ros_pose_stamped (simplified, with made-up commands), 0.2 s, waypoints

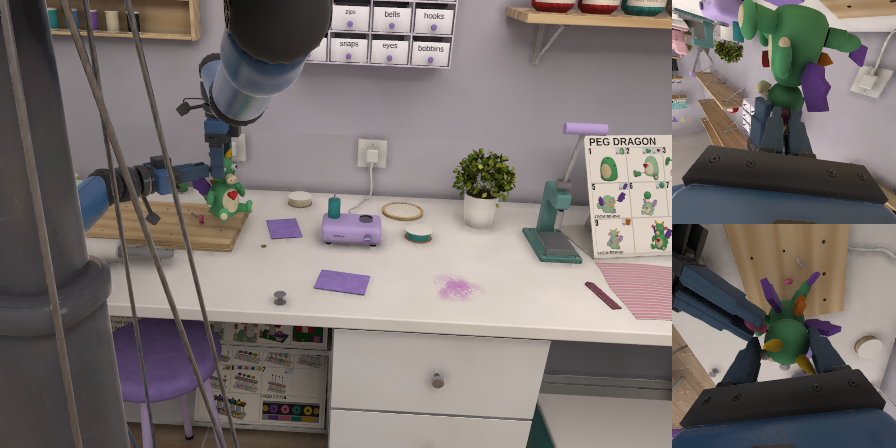R 628 125 181, 0 0 -100, 98 21 0, 66. L 588 158 183, 82 -58 -3, 58 82 0, 10. Base. Camera -530 -437 626, 88 21 -42, 25 -97 4
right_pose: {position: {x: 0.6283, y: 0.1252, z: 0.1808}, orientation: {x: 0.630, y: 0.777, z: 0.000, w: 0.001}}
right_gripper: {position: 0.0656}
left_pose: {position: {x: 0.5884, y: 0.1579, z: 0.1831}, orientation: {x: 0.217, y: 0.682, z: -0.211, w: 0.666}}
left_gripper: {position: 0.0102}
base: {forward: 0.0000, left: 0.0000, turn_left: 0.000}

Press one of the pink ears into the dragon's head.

right_pose: {position: {x: 0.6279, y: 0.1254, z: 0.1829}, orientation: {x: 0.630, y: 0.776, z: 0.001, w: 0.002}}
right_gripper: {position: 0.0258}
left_pose: {position: {x: 0.5884, y: 0.1575, z: 0.1838}, orientation: {x: 0.217, y: 0.682, z: -0.211, w: 0.666}}
left_gripper: {position: 0.0003}
base: {forward: 0.0000, left: -0.0001, turn_left: -0.001}
